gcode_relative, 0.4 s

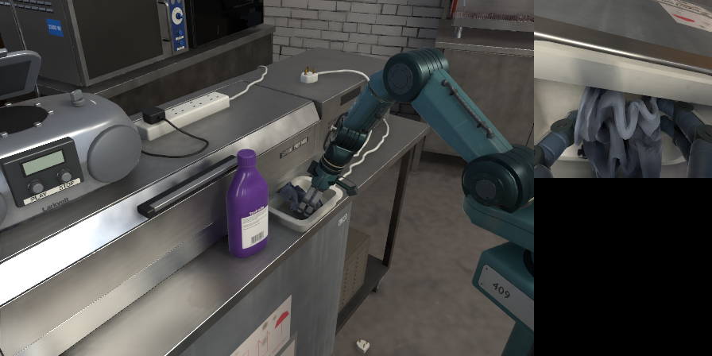R 226 -540 33, 26 -27 -93, 73 69 0, 63, tips 0 -42 121, 10 35 124, -10 37 123. Camera 706 253 670, -35 -78 -52, -91 41 0

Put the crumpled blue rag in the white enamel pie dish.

G91 G1 X0.0 Y0.0 Z0.0 A0.0 B0.0 C0.0 S104.7
M100 (thumb) 0.0 -19.5 1.1
M100 (index) 0.0 21.1 -1.0
M100 (middle) 0.0 20.2 0.1
